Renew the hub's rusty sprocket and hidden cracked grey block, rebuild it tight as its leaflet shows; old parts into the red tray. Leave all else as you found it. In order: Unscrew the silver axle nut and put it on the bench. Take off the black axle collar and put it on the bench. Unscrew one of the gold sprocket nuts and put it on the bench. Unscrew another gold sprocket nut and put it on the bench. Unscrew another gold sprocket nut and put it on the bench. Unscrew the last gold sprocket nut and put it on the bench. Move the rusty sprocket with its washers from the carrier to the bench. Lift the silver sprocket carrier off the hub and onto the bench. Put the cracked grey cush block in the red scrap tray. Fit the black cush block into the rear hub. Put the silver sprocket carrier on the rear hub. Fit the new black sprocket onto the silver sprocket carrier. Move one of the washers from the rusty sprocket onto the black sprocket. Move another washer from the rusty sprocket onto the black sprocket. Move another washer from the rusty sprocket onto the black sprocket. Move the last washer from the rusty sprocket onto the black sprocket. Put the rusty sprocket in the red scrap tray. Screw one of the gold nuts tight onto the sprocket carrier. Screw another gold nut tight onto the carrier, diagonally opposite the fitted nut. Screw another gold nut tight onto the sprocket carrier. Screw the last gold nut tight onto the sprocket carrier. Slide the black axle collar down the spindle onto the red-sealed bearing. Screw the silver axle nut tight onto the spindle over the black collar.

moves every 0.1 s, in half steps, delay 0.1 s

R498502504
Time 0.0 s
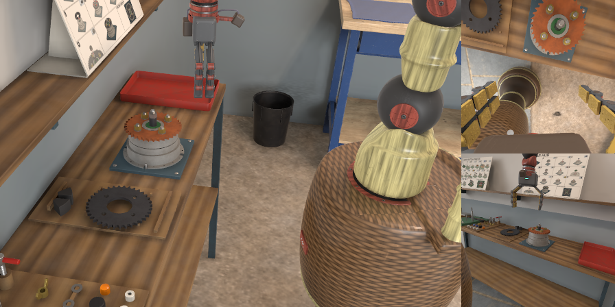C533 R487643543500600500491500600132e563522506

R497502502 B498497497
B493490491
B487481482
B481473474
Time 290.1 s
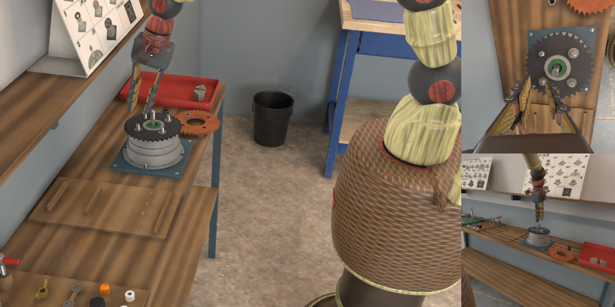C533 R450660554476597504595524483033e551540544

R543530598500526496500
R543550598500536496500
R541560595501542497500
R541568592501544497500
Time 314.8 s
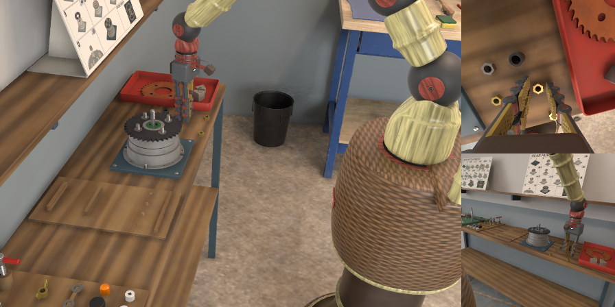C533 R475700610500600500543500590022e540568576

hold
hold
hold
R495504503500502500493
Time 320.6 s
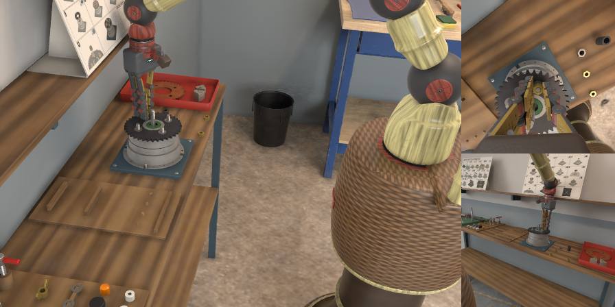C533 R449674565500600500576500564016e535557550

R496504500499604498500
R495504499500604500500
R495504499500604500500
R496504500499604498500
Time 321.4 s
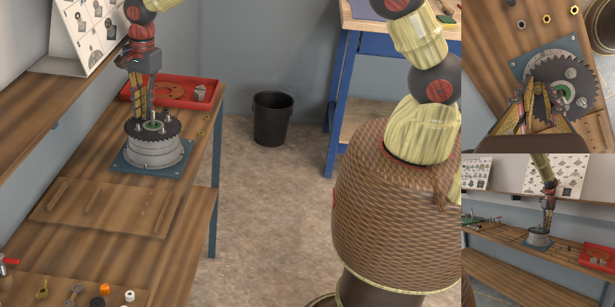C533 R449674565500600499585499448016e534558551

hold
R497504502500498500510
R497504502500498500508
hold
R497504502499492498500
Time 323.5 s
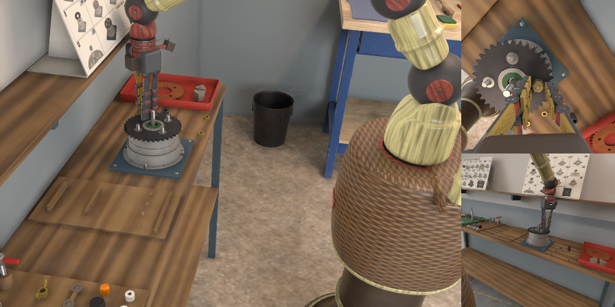C533 R449674565500600500419500558024e535557551

R495504503502386499500
R494504501500394500487
R494504501500432500500
hold
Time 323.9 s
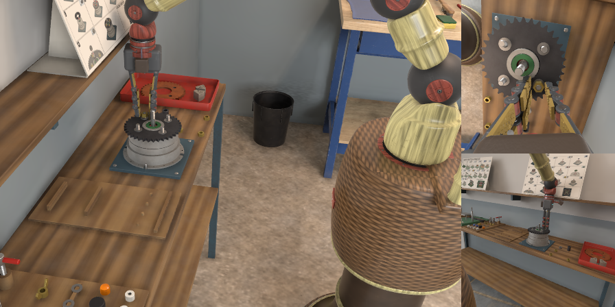C533 R449674565499600500402499479024e535557551

R497504502
R498504504499510498500
R498504504499550498500
R499504503500592500500
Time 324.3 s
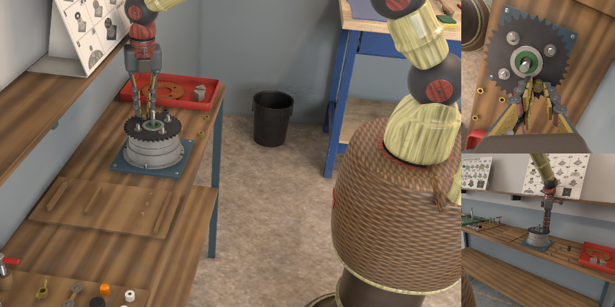C533 R449674565500600500401500485018e535557551

R498504501500610500500
R497504502499614498492
R497504502499616498500
R497504502500616500500
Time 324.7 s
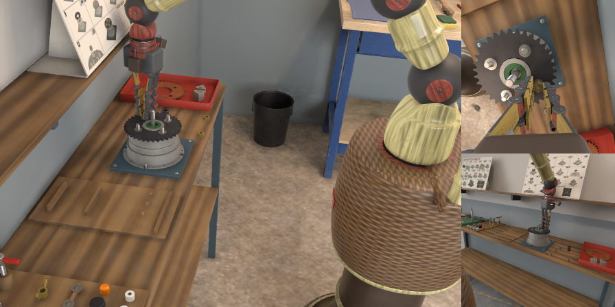C533 R449674565500600500422500562016e535557550

R495504503500614500500
R495504503500614500500
R495504503500616500500
R495504503500616500500
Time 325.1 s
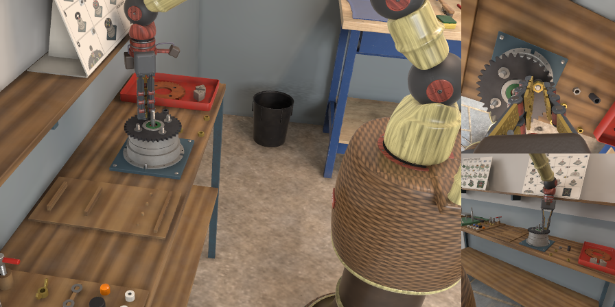C533 R450674564501600500508500600016e535557550

R493504504500616500500
R493504504500616500500
R493504504500616500500
R493504504500614500500
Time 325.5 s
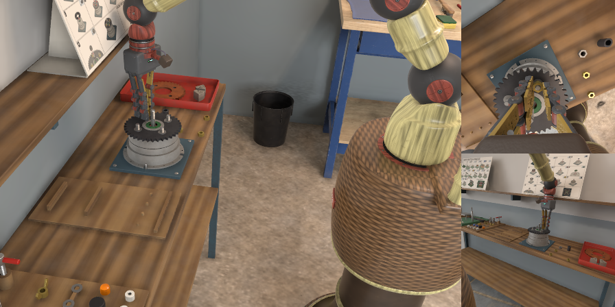C533 R449674564501600499575499567016e534558551

R494504506500614500500
R494504506500616500500
R496504505502616499500
R496504505502608499500
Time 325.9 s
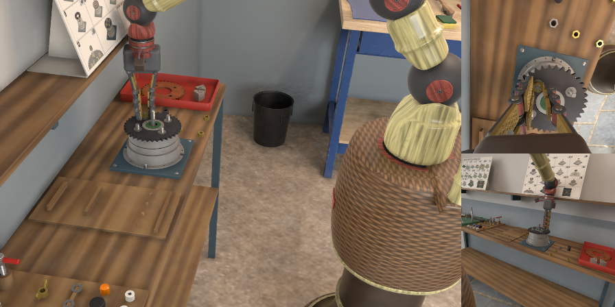C533 R449674564501600499599499486016e534558551

R496504505500566500500
R498504504500524500500
hold
R497504502
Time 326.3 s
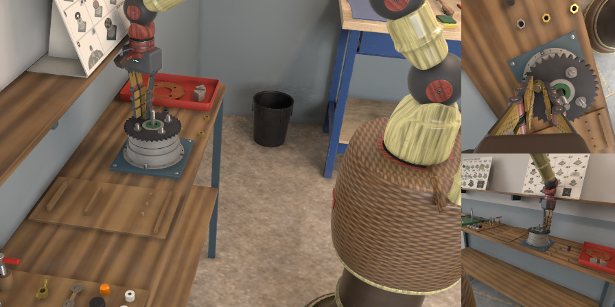C533 R449674565500600499585499448016e535558551

R497504502502500499510
R497504502502498499508
hold
hold
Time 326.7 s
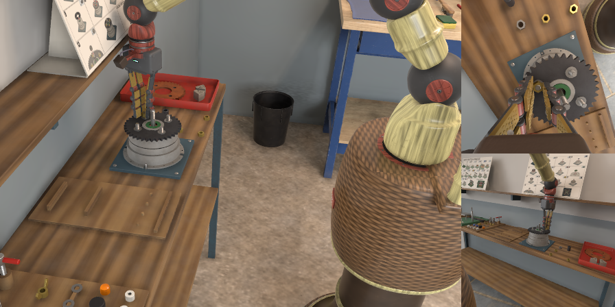C533 R449674565500600499586499448016e535558551

R497504502499494498500
R497504502500454500500
R495504503500408500500
R497504502500388500500
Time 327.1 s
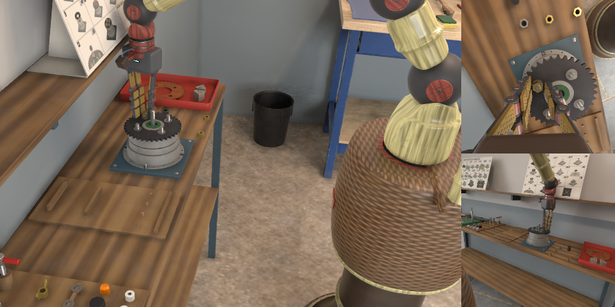C533 R449674565500600499596500470024e535558551

R497504502500386500500
R498504504499386498500
R498504504499384498500
R496504505500384500500
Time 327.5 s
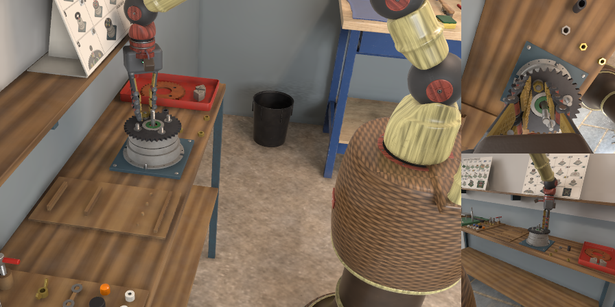C533 R449674565501600499584500554024e535558551

R497504502500386500500
R497502502500386500500
R496504505500384500500
R496504505502384499500
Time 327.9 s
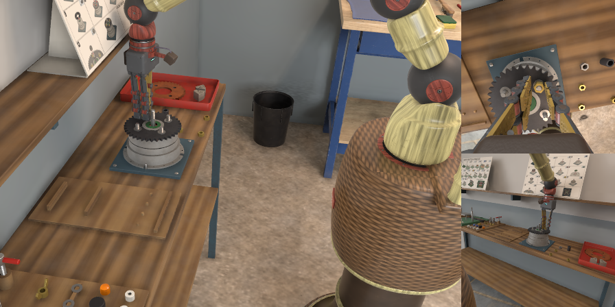C533 R449674565500600500502500600024e535557551

R495504503502386499500
R495504503500386500500
R495504503500386500500
R495504503500384500500
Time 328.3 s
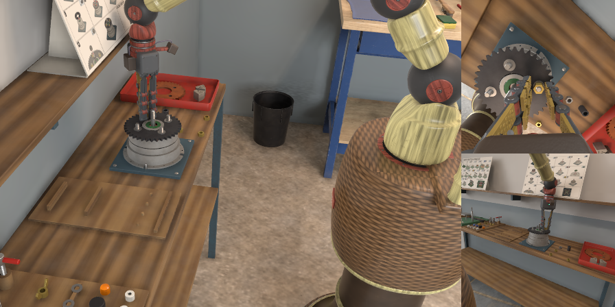C533 R449674565500600500433500574024e535557550

R495504503499384498500
R495504503499386498500
R495504503500394500487
R495504503500432500500
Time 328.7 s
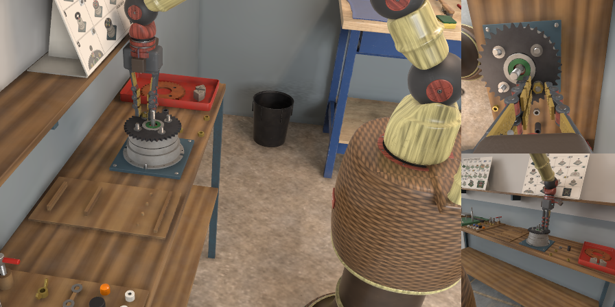C533 R449674565500600500400500498024e535557551

R497504502
hold
R497504502500508500500
R497504502500548500500
